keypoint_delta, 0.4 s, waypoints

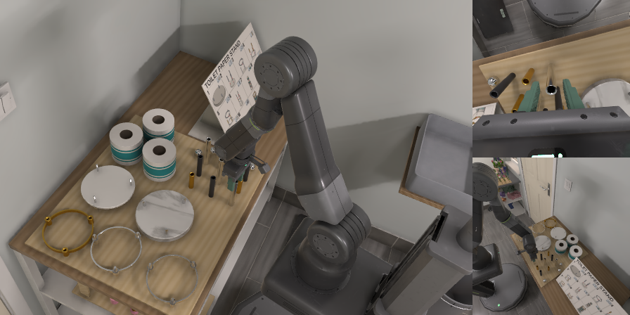R 133 1190 893, 0 100 0, -54 0 -84, 39. Base. Camera 2066, 9 76 64, 99 -11 0

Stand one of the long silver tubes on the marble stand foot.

R500519500501499500501500500 B500500500
